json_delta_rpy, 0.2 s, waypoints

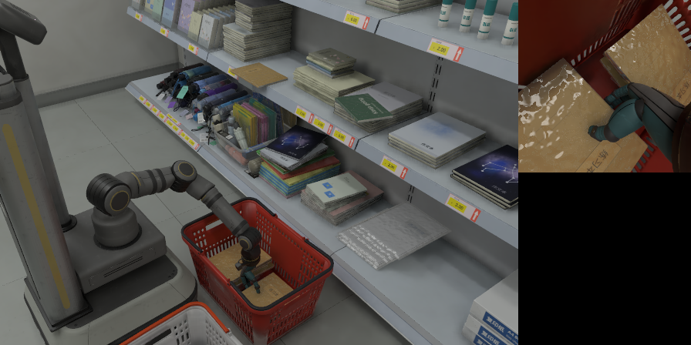R 410 -253 89, 1 -63 -77, -2 77 -63, 36, tips 13 16 104, 17 64 105, 4 65 105. Base. Camera -297 -1171 1378, 52 65 -56, 78 -62 0

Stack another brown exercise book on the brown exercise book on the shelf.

{"arm": {"position": {"x": 0.3, "y": -7.2, "z": 1.5}, "rotation": {"roll": -10.6, "pitch": -0.1, "yaw": 0.0}, "grip": 0.37, "thumb": {"thumb_x": -0.1, "thumb_y": 3.0, "thumb_z": 0.1}, "index": {"index_x": 0.0, "index_y": -4.0, "index_z": 0.1}, "middle": {"middle_x": 0.0, "middle_y": -4.3, "middle_z": 0.2}}, "base": {"forward": 0.0, "left": -0.1, "turn_left": 0.0}}
